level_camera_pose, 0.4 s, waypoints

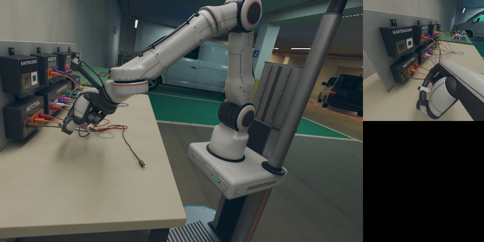R -319 278 558, -52 83 -20, -39 -3 92, 1, tips 25 51 154, 27 83 156, 9 65 88, -14 61 79, -31 59 72. Base. Camera 1210, 6 31 95, 98 -18 0
R420569390448583480461497592001t500500500i500500500m500500500r500500500l500500500 B500500500

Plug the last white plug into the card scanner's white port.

R424584382452584476455500590001t503518491i503482490l500500499
